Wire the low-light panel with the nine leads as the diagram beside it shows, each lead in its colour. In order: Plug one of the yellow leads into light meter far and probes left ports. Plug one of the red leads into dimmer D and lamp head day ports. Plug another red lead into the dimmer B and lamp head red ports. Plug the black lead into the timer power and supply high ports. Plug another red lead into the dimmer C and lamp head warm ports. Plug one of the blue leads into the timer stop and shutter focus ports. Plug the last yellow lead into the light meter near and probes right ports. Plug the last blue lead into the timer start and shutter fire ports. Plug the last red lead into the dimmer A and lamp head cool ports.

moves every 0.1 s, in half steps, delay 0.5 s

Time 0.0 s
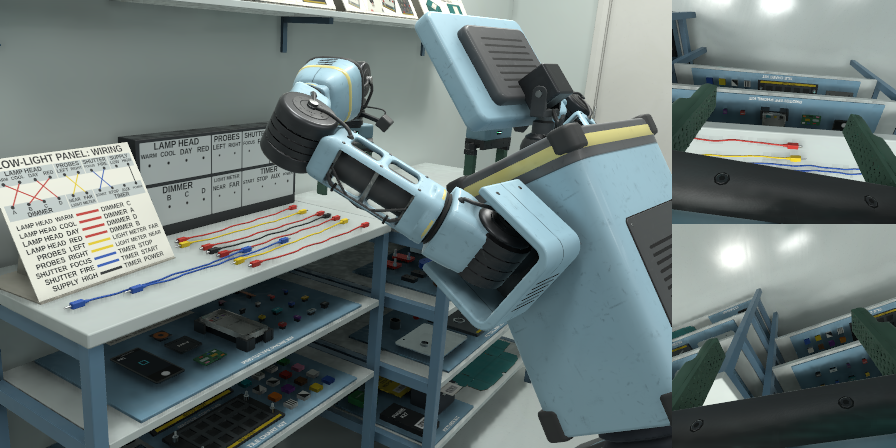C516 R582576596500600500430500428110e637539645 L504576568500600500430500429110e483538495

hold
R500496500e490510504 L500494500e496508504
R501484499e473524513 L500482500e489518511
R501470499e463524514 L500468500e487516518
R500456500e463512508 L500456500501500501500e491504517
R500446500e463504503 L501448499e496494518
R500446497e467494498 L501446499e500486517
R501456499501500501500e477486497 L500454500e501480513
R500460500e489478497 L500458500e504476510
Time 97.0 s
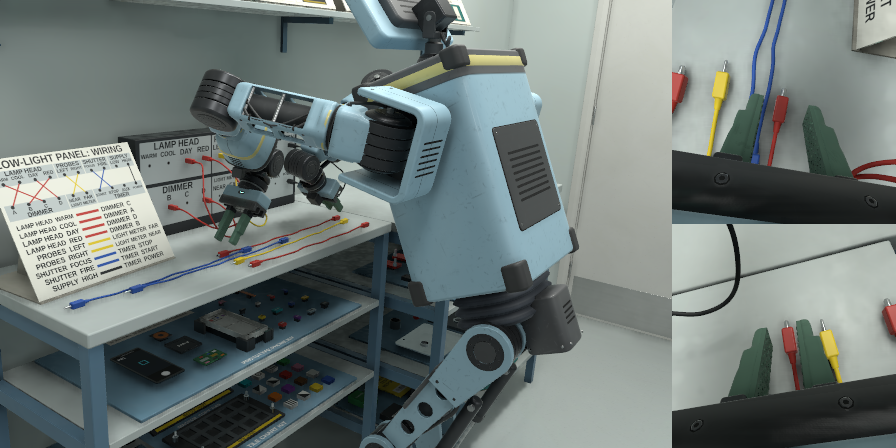C516 R503619693544566560581500441023e529537696 L438619605464579450419500559036e441535568

L500502500
L500502500
hold
R500502500500500500477 L500502500500500500477
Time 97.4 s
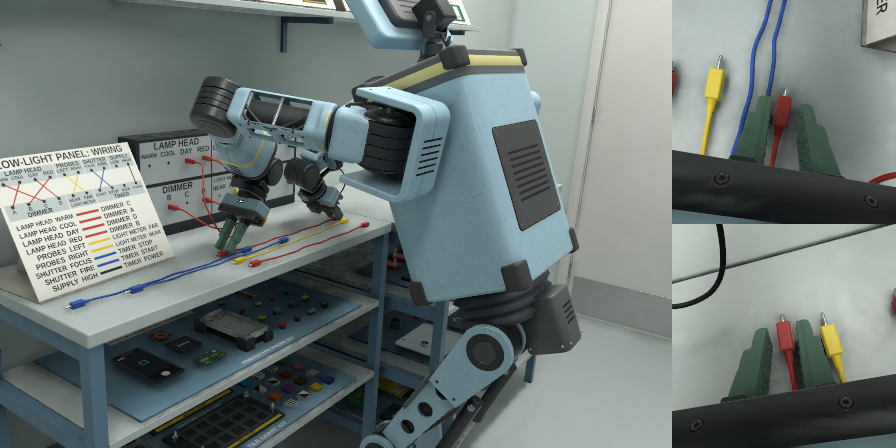C516 R503624694544566560580500440023e528540696 L437623605463579450419499559023e441538569

hold
hold
hold
hold
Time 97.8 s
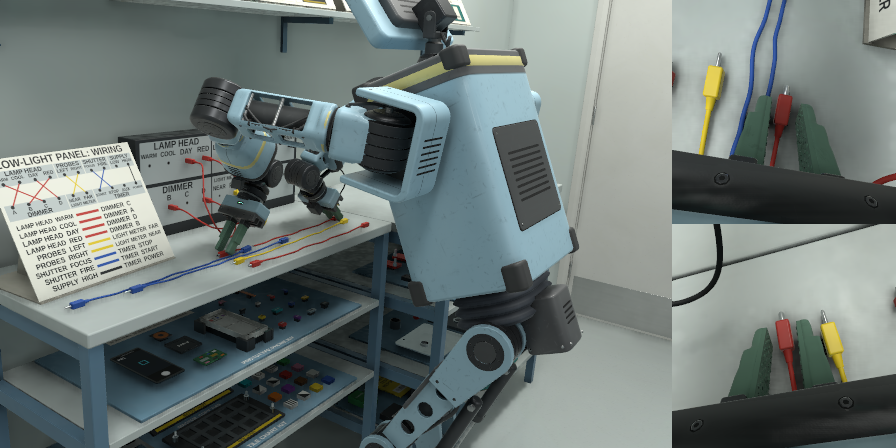C516 R503624694544567560580500440023e528541696 L437624604463579450419499559023e441538569

hold
R498496501e499490496 L498494501
R497486500500498500500 L500486503502502499500
R495474494500494500500 L500476500502508499500
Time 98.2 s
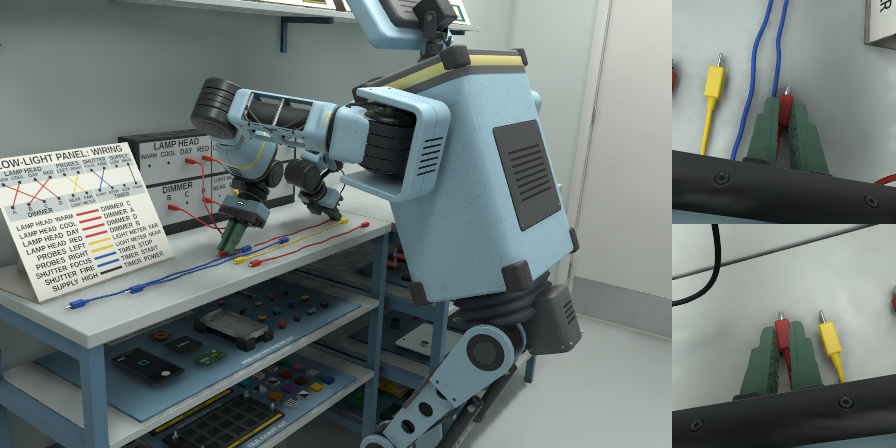C516 R504624694545567560580500440011e528541696 L437624604463579450419500559011e441538569

R495468484500488500500 L503468493500514500500
R488462474500478500500 L503458490500522500500
R483462466500468500500 L502456489500530500500
R480462462500464500500 L501454484500534500500
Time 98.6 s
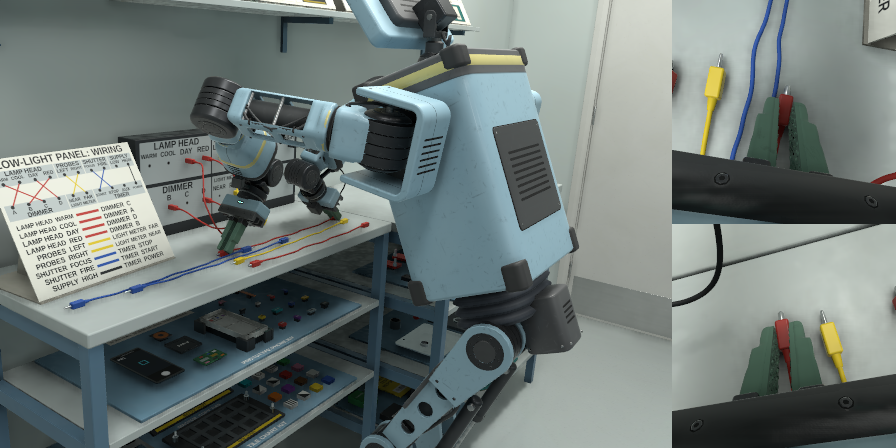C516 R503623694544567560580500441011e528540696 L437623605463579450419499559011e441538569

R481464460500464500500 L501454484500536500500
R481464457500462500500 L502454486500536500500
R481464457500462500500e494464477 L504454485499536498500
R479464458500464500500e494462475 L501456484499536498500e505462452
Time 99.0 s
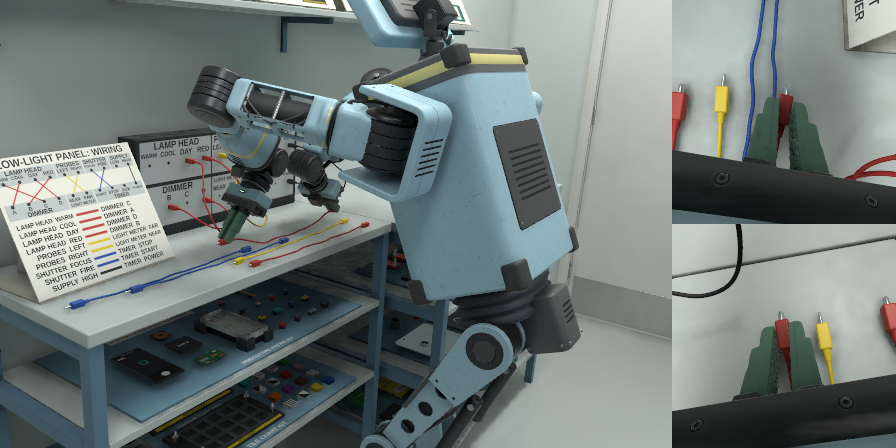C516 R501615689533567566589500455011e528533694 L438614603456579458431499572011e440530563

R474464457500464500500 L498456484498536501500
R460464452498464504500 L486456488501536502500
R447472447496464508500 L476464488500536500500e500496421
R431472446497464512500 L464462491500536500500e499510414
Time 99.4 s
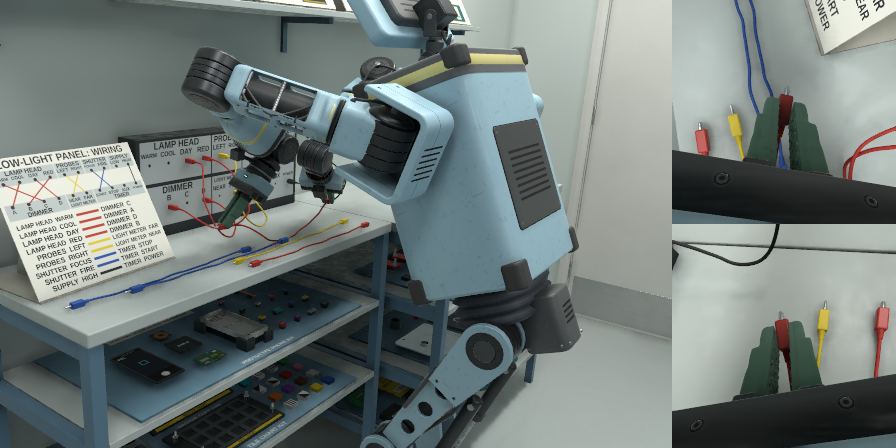C516 R496607679513567573598500482011e526525689 L438604600446579472453500588011e440522553

R420472444495464514500 L457464492500534500500e503512412
R416472442493466515500 L454464491500534500500e507520414
R417474439493466515500 L454466491500536500500e511524413
R417472439493464515500 L454466491500536500500
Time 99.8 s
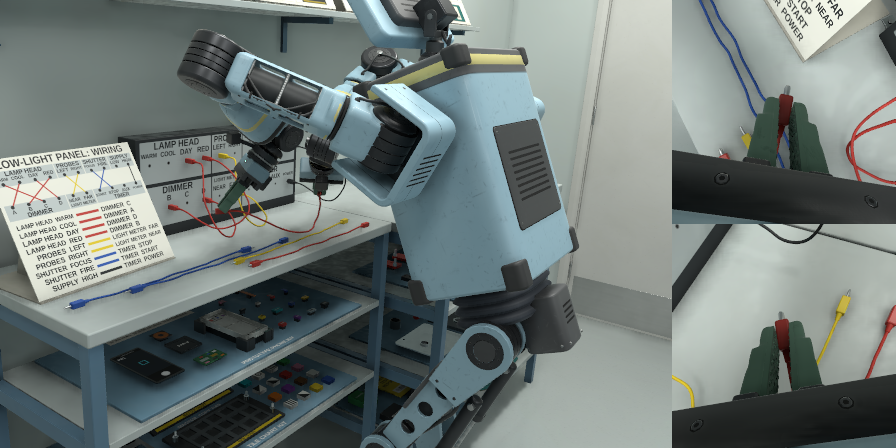C516 R488600669490568572599503510011e525519684 L435594596440579488480500598011e441517539

R417472439492464516500 L454464491501534502500e519522427
R418472441493466517500 L455464493501534502500e518532433
R418474441493466515500 L455466493500534500500
R420478444493466515500 L456468495500532500500
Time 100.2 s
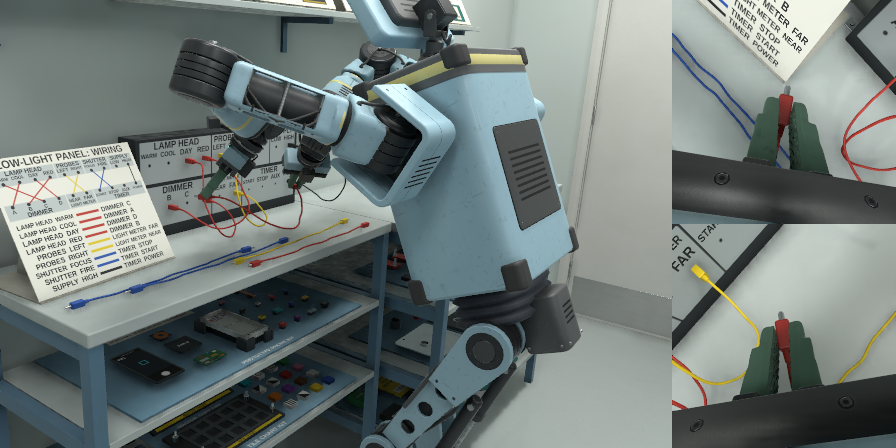C516 R470594656465569564592514535011e523516677 L426586595439579504506500600011e443521520

R423486455495470514500e492510489 L457470499501530502500
R429504477497476510500e490520493 L463478510500524500500
R434524498496482505500e489528498 L467486519500518500500
R439542517497486502500 L468490528500512500500
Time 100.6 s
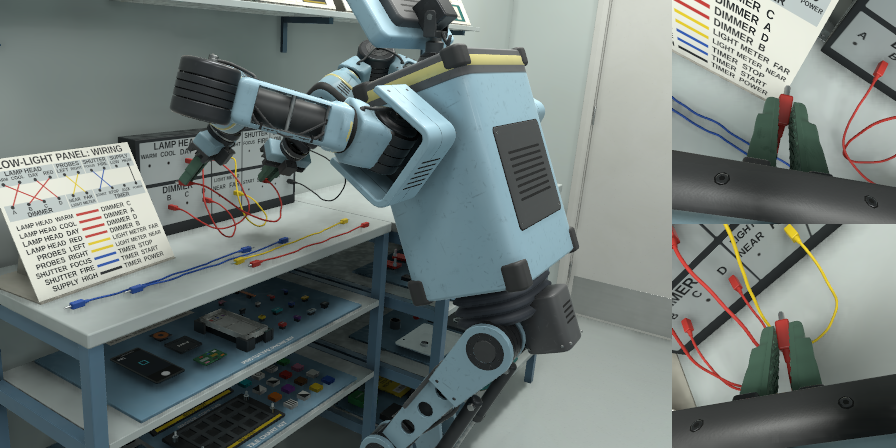C516 R451587643442566548578527557011e521516673 L416578593442579520532500595011e447526505

R442550525498490501500 L469494532500510500500
R444554528500492500500 L471496531500510500500
R444552528500492500500 L470494530501508502500
R446550527500492500500e490566503 L471494528501508502500
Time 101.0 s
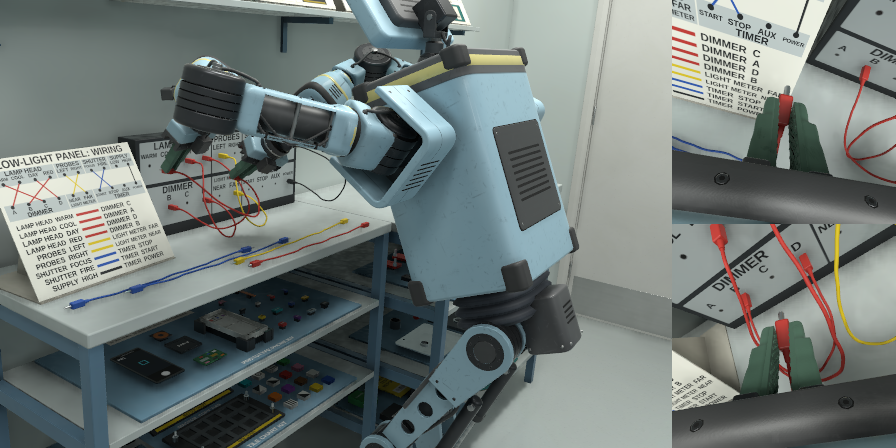C516 R436588637430563534564533569011e518521671 L407573594447579530549500587011e448527501

R450548526500492500500e491568501 L474496529500508500500
R462538523 L481496521
R476524515500498503500 L488496514500502500500
R490514507500498500500
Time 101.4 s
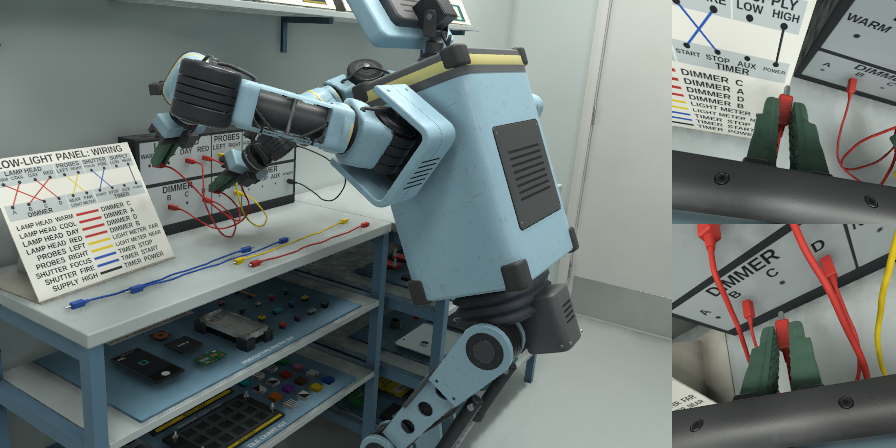C516 R423599642428563528559534574011e515531671 L400572601449579534555500583011e446526507

L500500500501502502500
hold
R500502500 L500500500500500500500
hold
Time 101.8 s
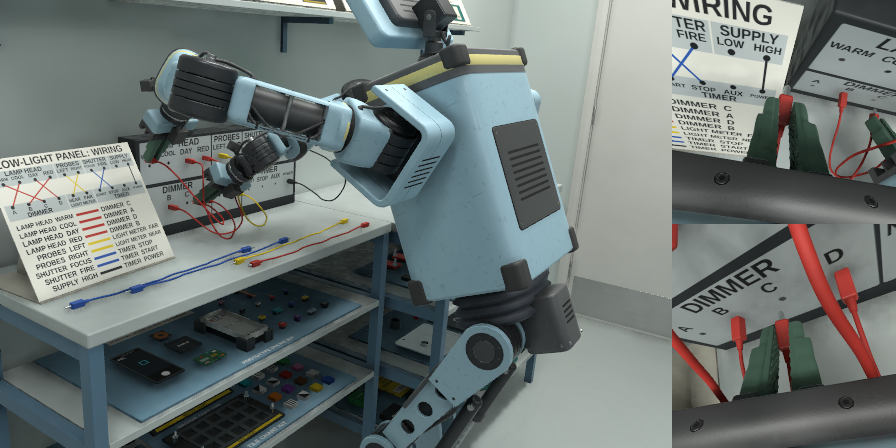C516 R414607646426563525555534576011e514542670 L396571606451579536559500581011e444525512

R497502502
R495502506
R495502506
R493502507
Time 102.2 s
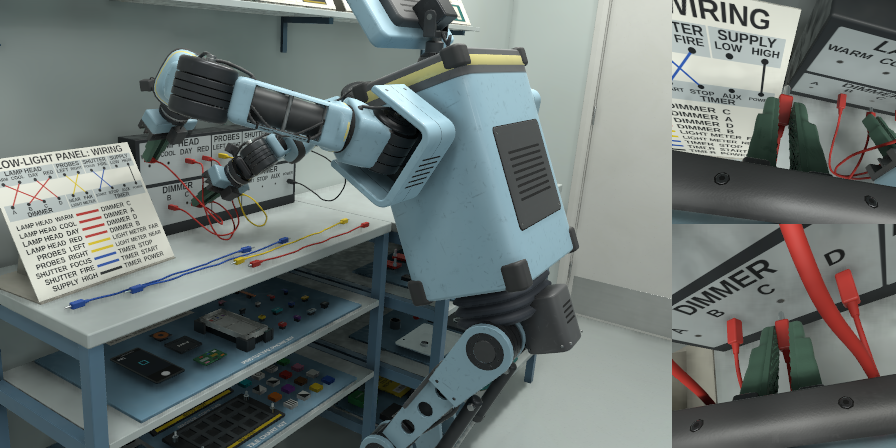C516 R413607646427563525555534576011e514543670 L396571606451579537559500581011e444525512

R490500507
R492500506
R492500506
R490502510
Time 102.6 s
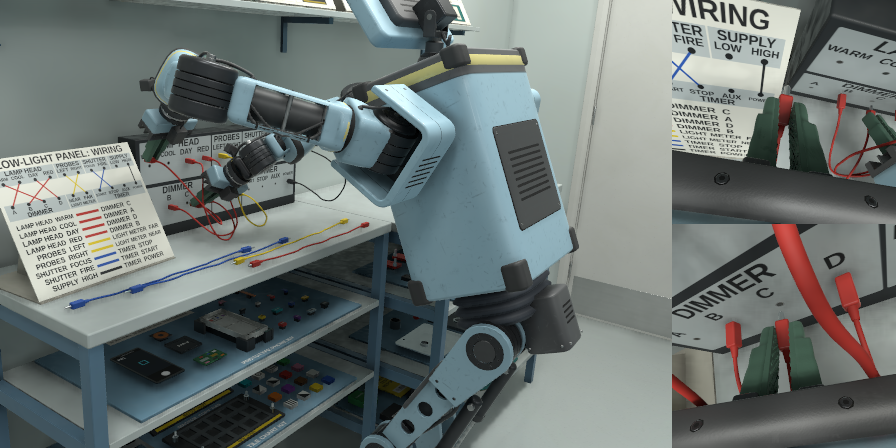C516 R412608647427563525555534576011e514543670 L396571606451579536559500581011e444525512

R490502510
R487502512
R485502513
R482502516
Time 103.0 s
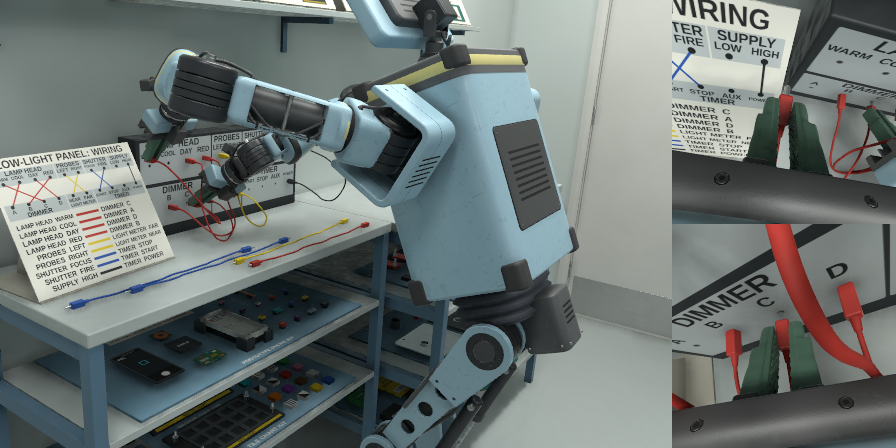C516 R411608648427563525555534576011e513544669 L396571606451579536559500581011e444525512

R480502517e499520498
R480502517e500524500
R479502518
R476502522
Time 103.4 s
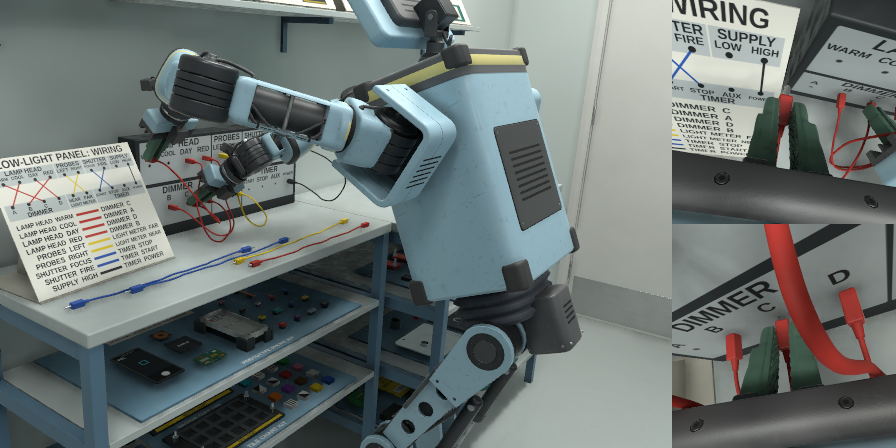C516 R410608649427564524555534576011e513545668 L396571606450579536559500581011e444525512

R494504502500500500500
R495504504501500502500
hold
hold
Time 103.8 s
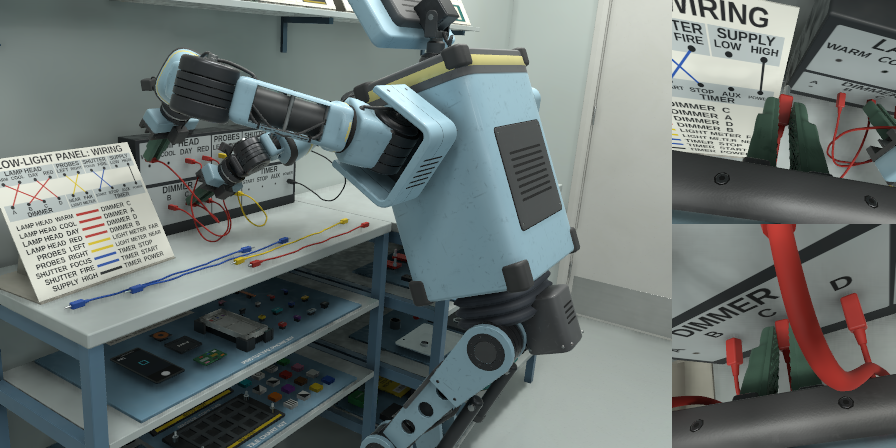C516 R409607649427564524555534576011e513548668 L397571606450579536559500581011e444525512

hold
hold
R498502504500500503500
hold
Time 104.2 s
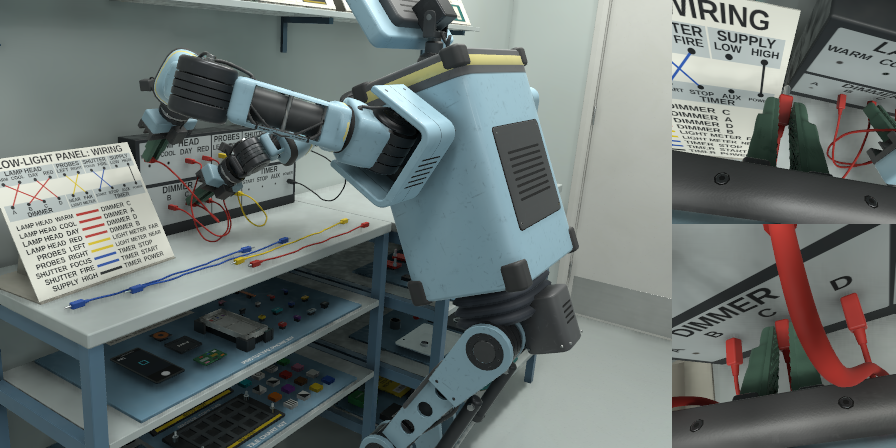C516 R409607649427564525555534576011e513547669 L396571607451579536559500581011e444525512

R500502503
hold
hold
R500502503502500499510
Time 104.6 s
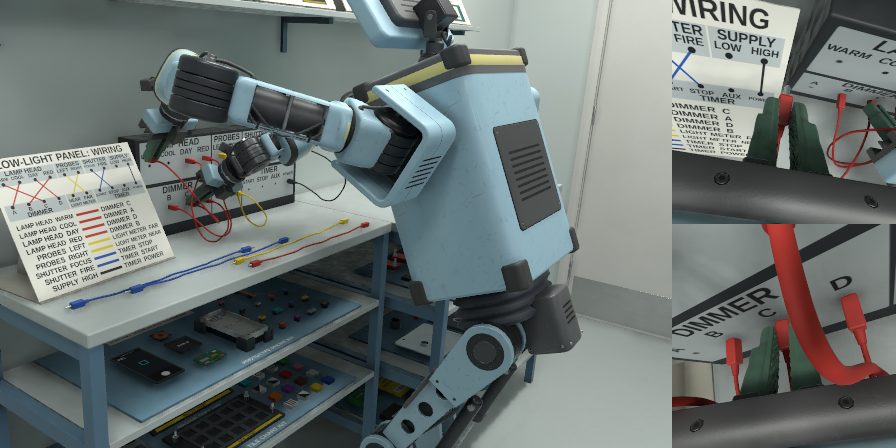C516 R409608649426563524555534576011e514547670 L396571606451579536559500581011e444525512

hold
hold
hold
R503496498 L505502506
R512490496 L512506521
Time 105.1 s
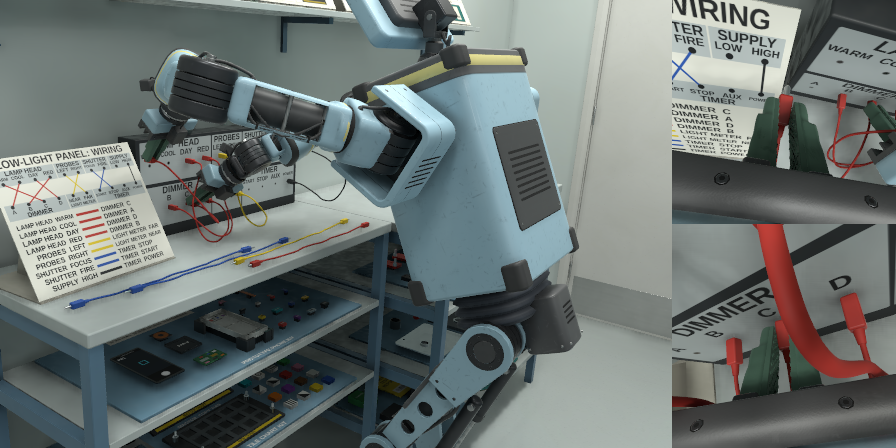C516 R409608650426563525555534577018e514547670 L396571606451579536559500581011e444525512

R524480492 L524512540
R536468489 L532518558
R547460486 L526520560
R551458485 L508520551
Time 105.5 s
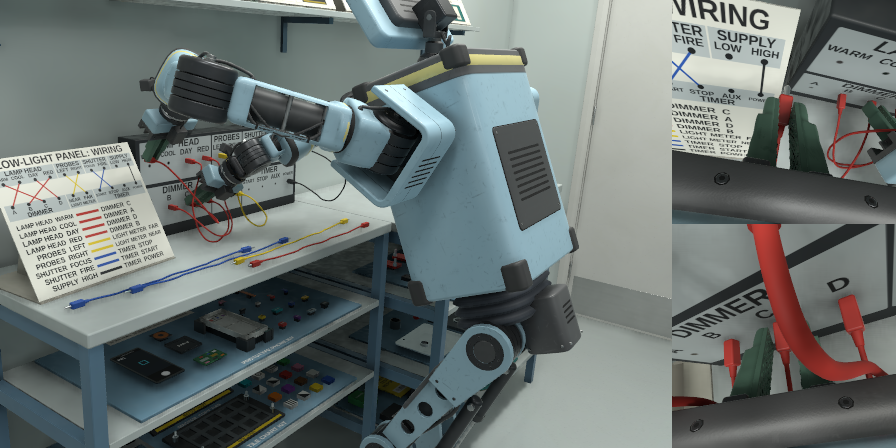C516 R410608650426563525555534577021e514547670 L396571607451579536559500581011e444525512

R551458482e516456525 L489518535
R551456482499502498500e516450518 L475516520
R555458497499506498500e519456523 L473512510
R559462517501512494500 L482508506
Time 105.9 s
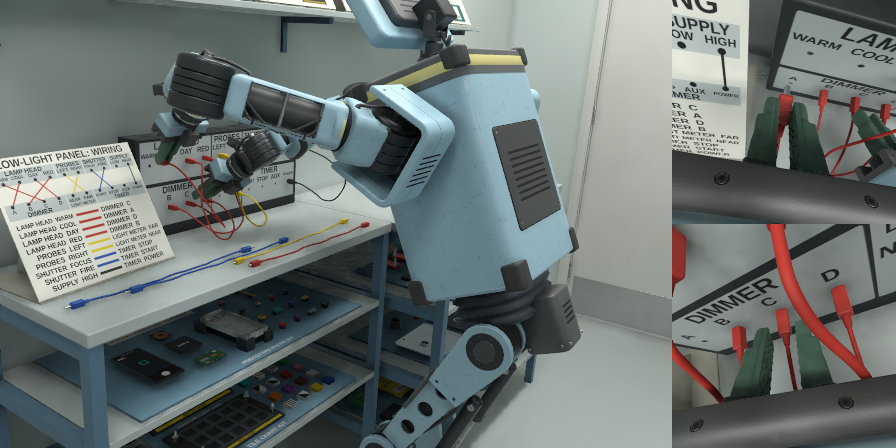C516 R417601647426563525555534577021e516540676 L402575618451579536559500581011e441524522

R565468542501520492500 L491504504
R570472566503528490500
R572476582503534488500e532460534
R573476588504536485500 Le501496502
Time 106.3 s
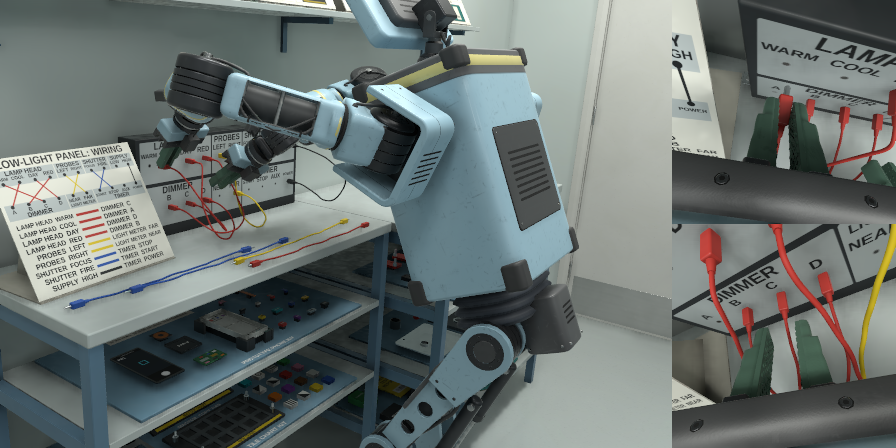C516 R429591645427563526556534576021e520530681 L398578623451579536559500581011e440525528

R576476588504536485500
R575476586505536486500 L500500500
R576476588505536486500
R578476587504536485500
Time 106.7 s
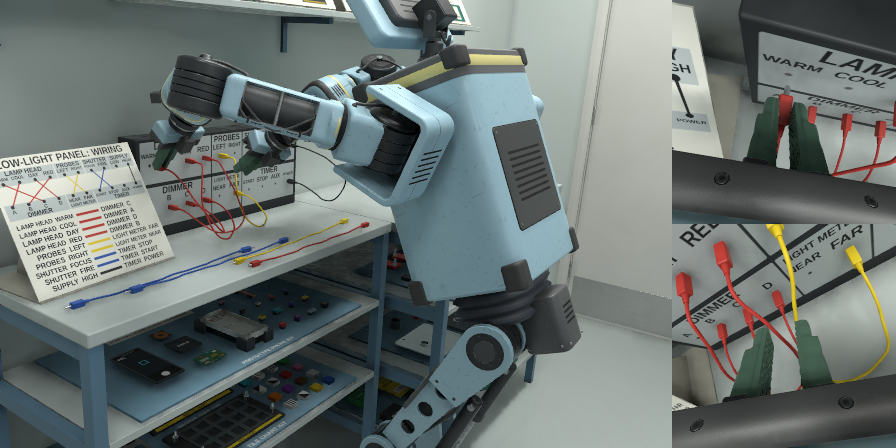C516 R444585657438567540572528564021e527522689 L396579624451579537559500581011e439525529

R577474585504536485500e543474528
R577474585505536486500e542474524
R578474584505538486500e543480525
R580478583504538485500e546488529
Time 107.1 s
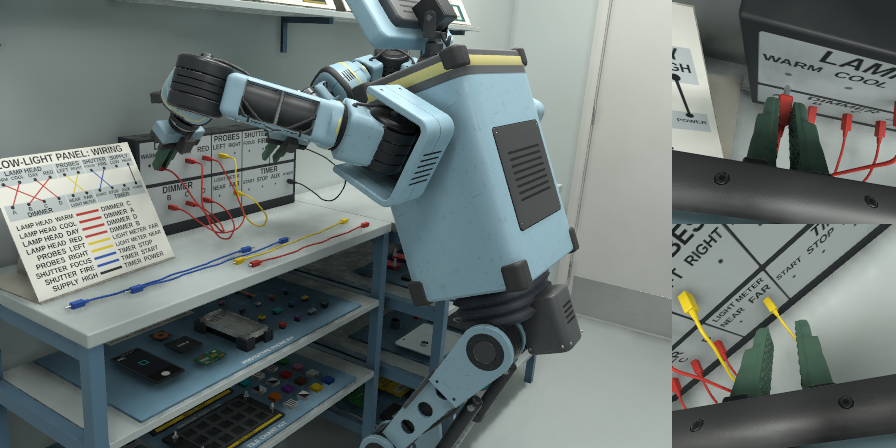C516 R461579676457571557588518543021e536516697 L396579624451579537559500581011e440525529

R568476574503532488500e542488524
R556480560503526490500
R539486541503518493500
R519494519501510494500
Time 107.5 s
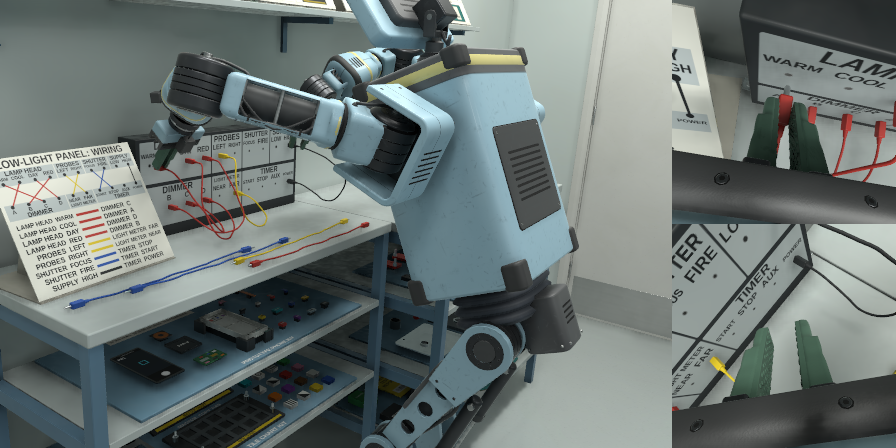C516 R478573695481572567598508519021e546511703 L396579624451579536559500581011e440525529

R505498506
hold
hold
hold
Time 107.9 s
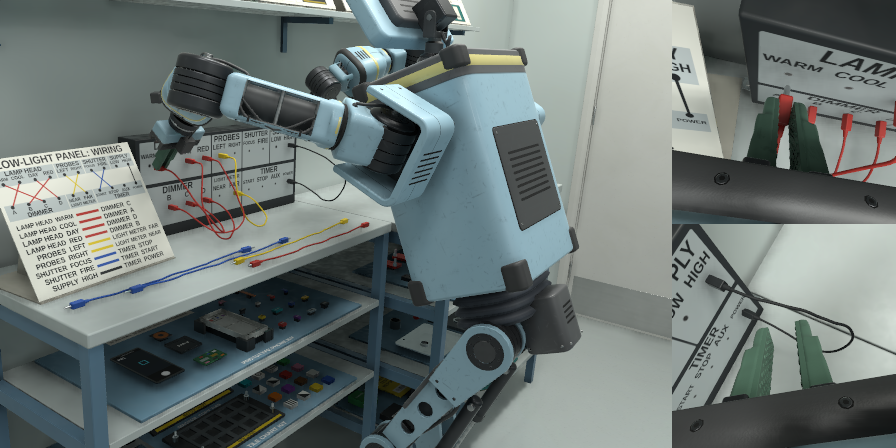C516 R491569708500571570600501500021e553510708 L396579624451579537559500581011e440525529

L498500501
L494500502
L492500503
L492500506
L490498507
L490498507
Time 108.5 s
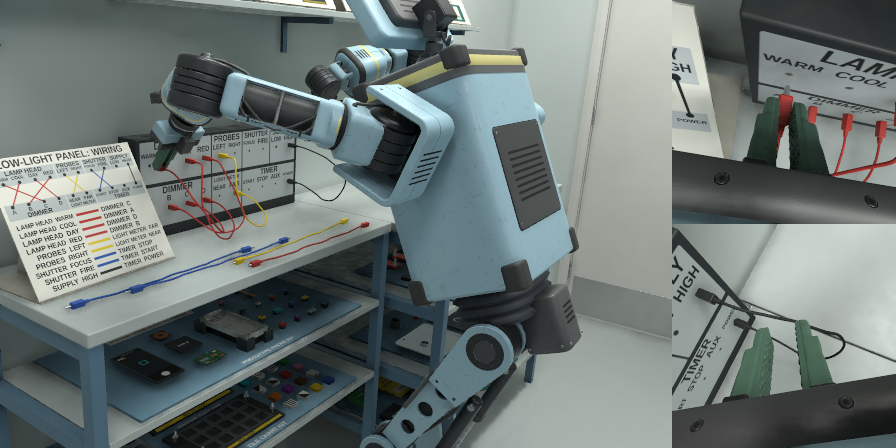C516 R491569708502571571600499498021e553510708 L396579624451579536559500581011e440525529

L492500506
L490502507
L487502509
L485502511
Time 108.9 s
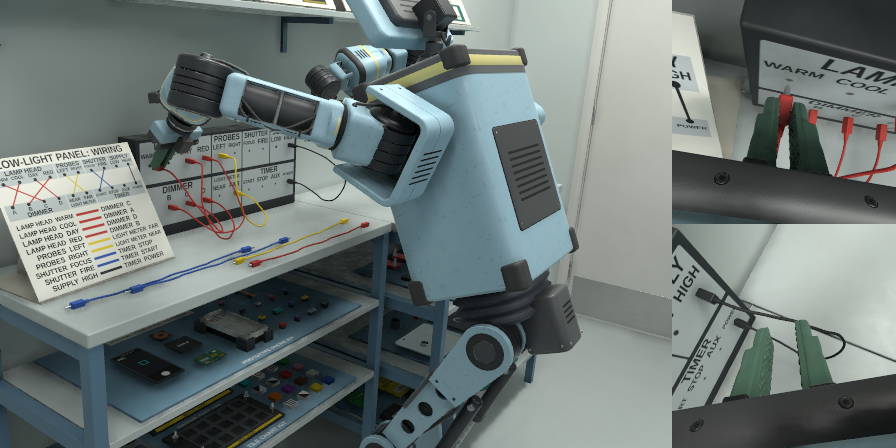C516 R491569708502571571600499498021e553510708 L395579625451579536559500581011e439525530

L484502512
L482502513
L481502514
L481502514502500503500
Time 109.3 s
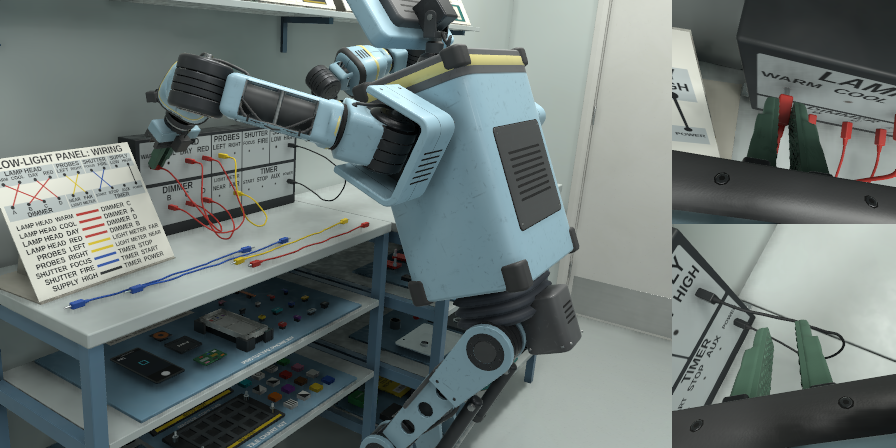C516 R491569708502571571600499498021e553510707 L393579626451579536559500581011e439525532

L476502518
L472502520
L494504505502500503500
hold
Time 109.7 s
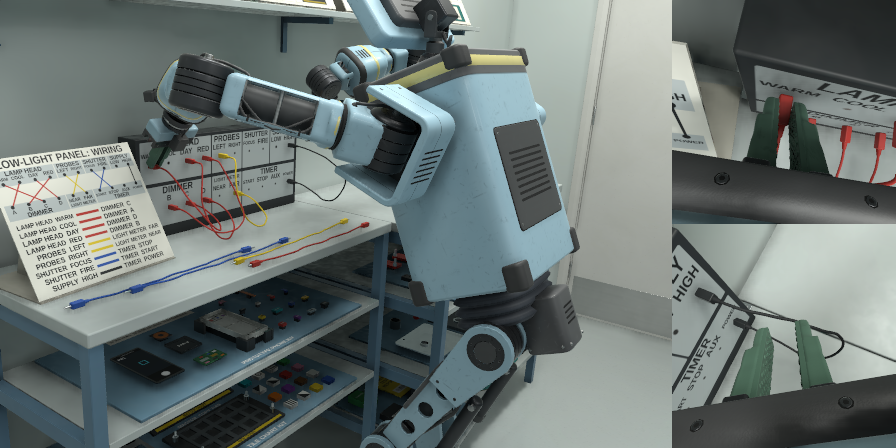C516 R492569708502571571600499498021e553510707 L392579627452580536559500581011e439525533

hold
hold
L493502507
hold
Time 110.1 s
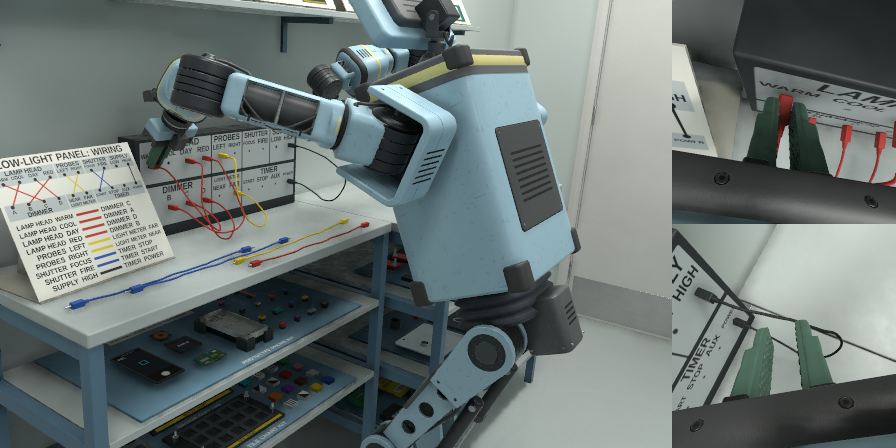C516 R492568708502571571600500498021e553510707 L392579627452581535559500581011e439525534

L495502506
L496500505502500503500
hold
L498500504
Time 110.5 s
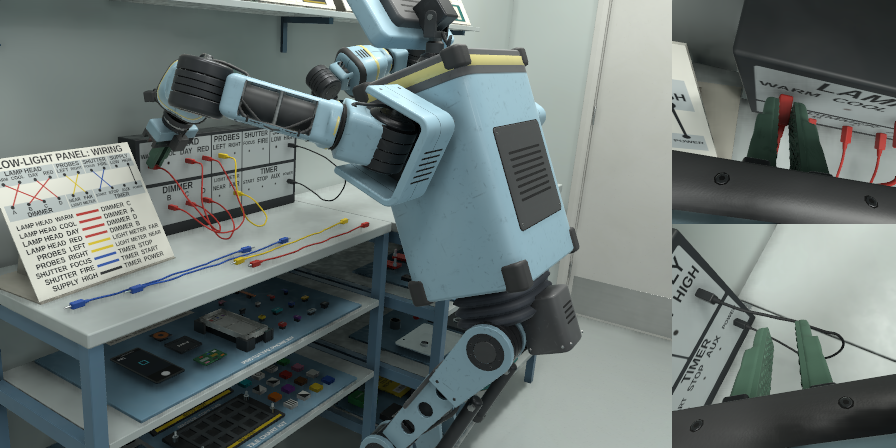C516 R491569708502571571600499498021e553510708 L392579627451580535559500581011e439526533

hold
hold
L498500501500500500500
hold
hold
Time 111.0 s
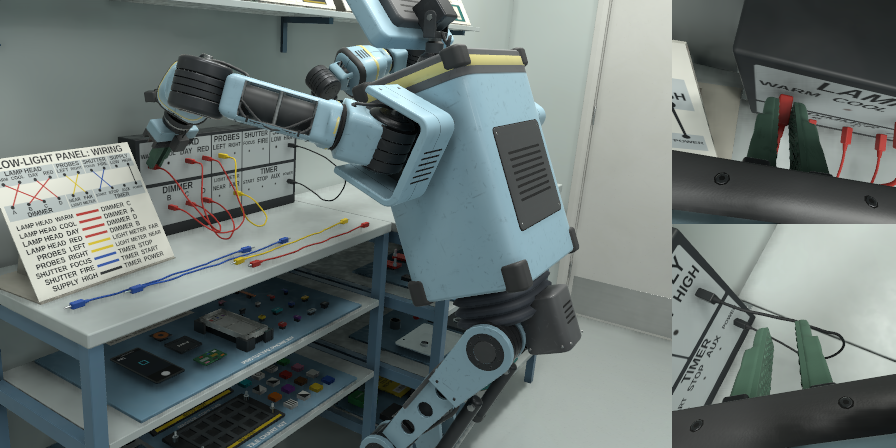C516 R491569708502571571600499498021e553510708 L392579627450579536559500581011e439526533

hold
L500500500
hold
hold
hold
L500500500500500500510
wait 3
R502500496500500500515 L500498500
R507498483500496500500 L505492496
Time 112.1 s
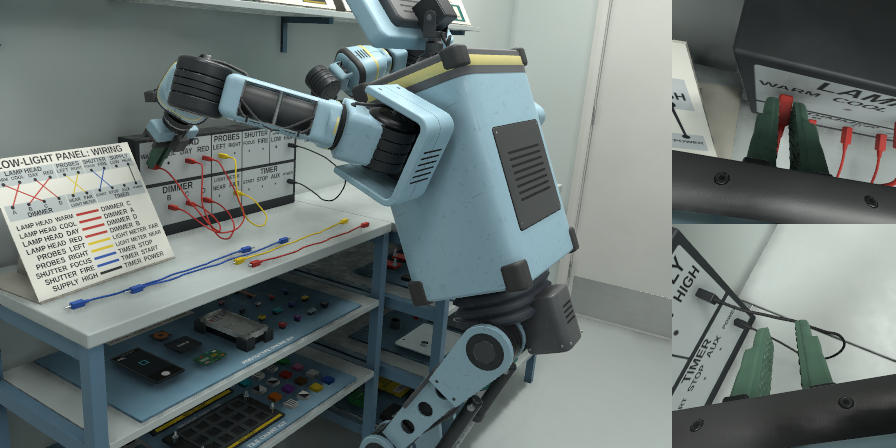C516 R491569708502571571600499498021e553510708 L392579627450579536559500581011e439526532

R514496465503490500500 L511482492
R524494441504482502500 L523468484
R531492420504478502500 L533458474503496500515
R537490411504476499500 L545462463503486500500
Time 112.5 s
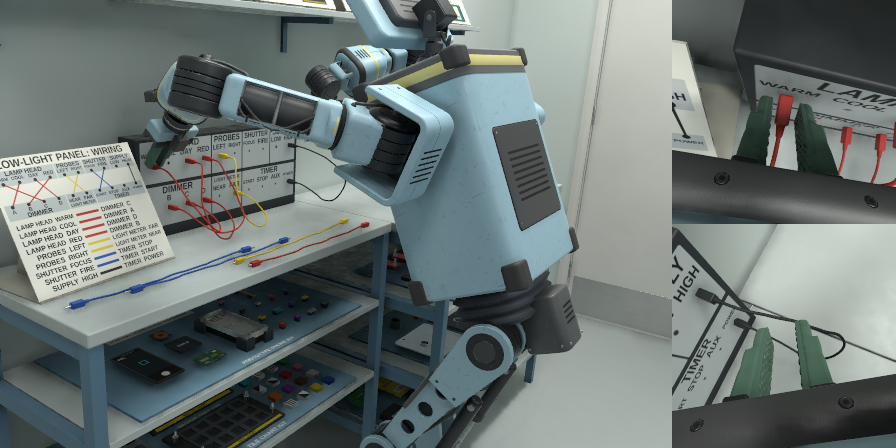C516 R491569708502571571600499498022e553510708 L392579627450579536559500581021e439526532

R535492415504478499500e490472475 L555474453500478500500
R526494437503484500500 L562484445499470498500
R516496461502490499500 L567492439499464498500e513480473
R507500483500494500500 L567496436500462500500e514480478
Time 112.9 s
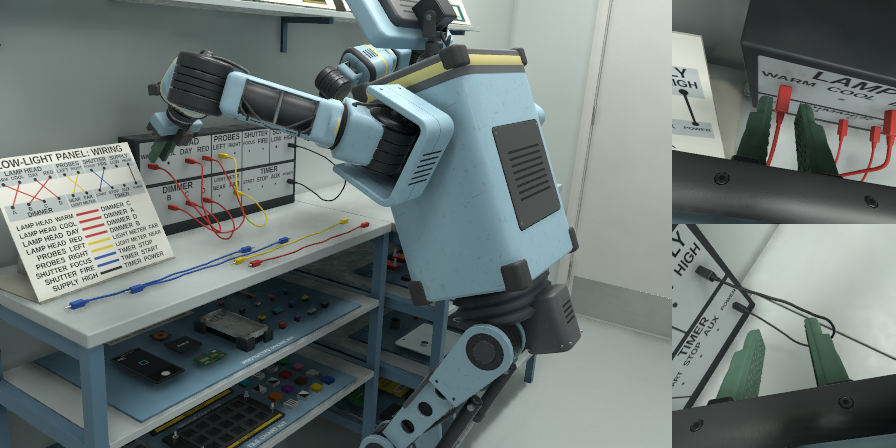C516 R496568696492569572599500510036e554507706 L397572623450579536558500582025e440523527

L569496435500462500500e511486485
R500502500499500498500 L571498434499462498500e510486490
L570494437499462498500
L565498440499464498500
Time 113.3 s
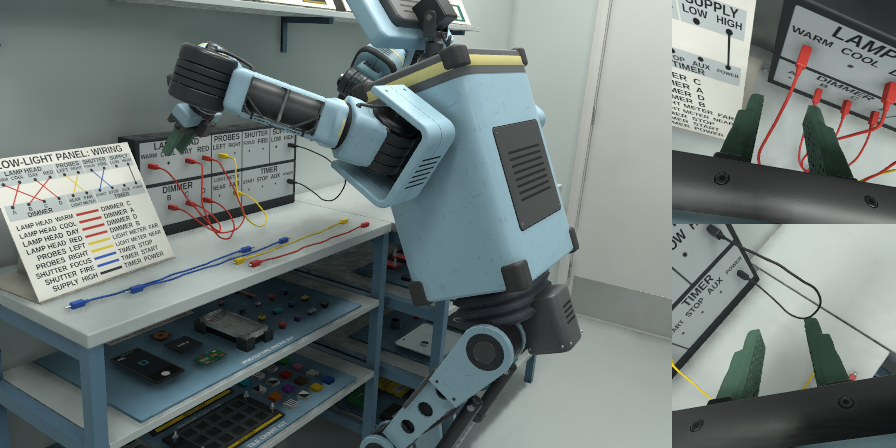C516 R502566682483567572597500523036e552502702 L410568611443579525539499592036e443520520

L556498447497468500500
L540498463497476500500
L523498481499486498500
L509500491
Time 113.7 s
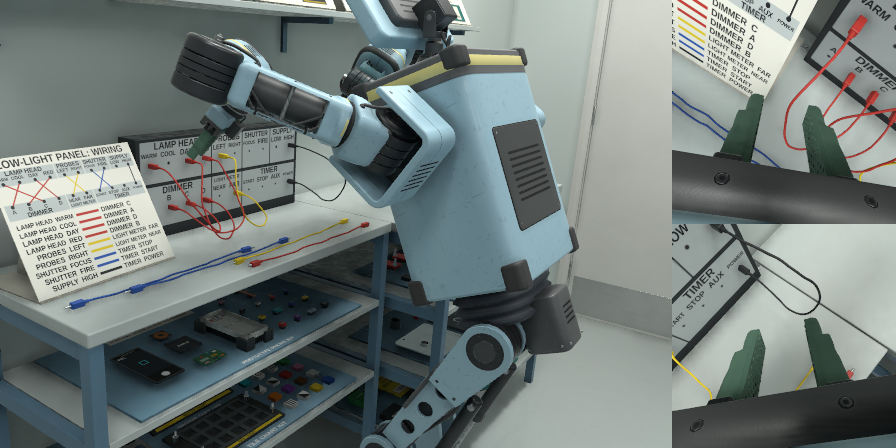C516 R502566681482567572597500524036e552503702 L426567597438578508512499599036e445516516

L502502496
hold
hold
hold
